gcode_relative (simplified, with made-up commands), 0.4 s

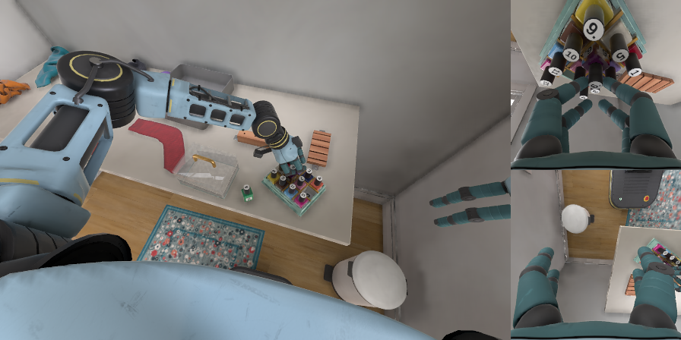R 315 -367 292, 0 0 -100, 0 100 0, 112, tips 19 -66 131, 19 66 131, -19 66 131, -19 -66 131. L 480 -53 114, 10 -48 -87, 98 20 0, 17, tips 19 16 131, 19 -17 132, -19 -13 130, -19 12 130. Base. Camera 120 -13 638, 51 14 -85, 23 -97 -2

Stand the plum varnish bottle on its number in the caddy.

T2 G91 G1 X0.0 Y0.0 Z-12.9 A0.0 B0.0 C0.0 S1.9
T2 M100 (index) 0.0 0.7 -0.7
T2 M100 (middle) 0.0 -0.4 -0.6
T2 M100 (ring) 0.0 -1.5 -0.1
